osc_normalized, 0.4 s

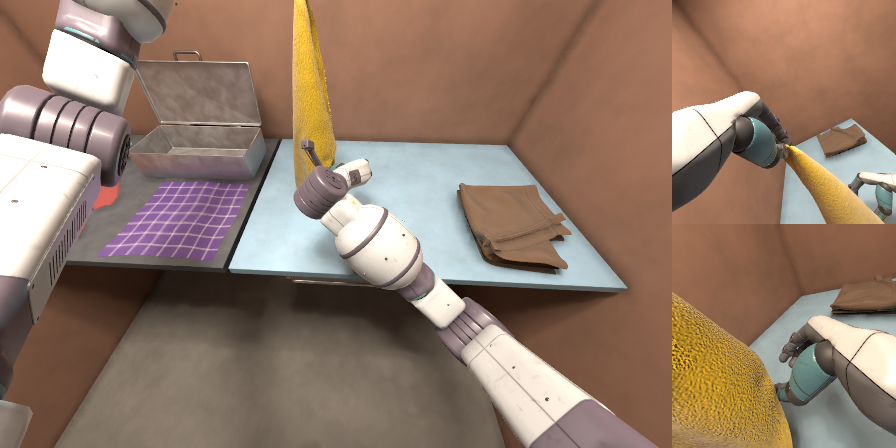R 777 9 997, 78 27 -57, 34 -94 2, 42, tips 21 27 153, 30 89 155, 6 89 155. L 822 106 1390, 4 -50 -86, -7 86 -50, 0, tips 19 -55 151, 29 -67 154, 6 -66 154. Base. Head 3 49. Camera 208 4 1406, 66 3 -75, 5 -100 0

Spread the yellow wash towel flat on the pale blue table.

[0.055, 0.020, -0.070, 0.000, 0.000, 0.000, 0.29, 0.000, 0.000, 0.000, 0.000, 0.000, 0.000, 0.000, 0.000, 0.000, 0.000, 0.000, 0.000, 0.000, 0.000, 0.000, 1.00, 0.000, 0.000, 0.000, 0.000, 0.000, 0.000, 0.000, 0.000, 0.000, 0.000, 0.000, 0.000, 0.000, 0.000]
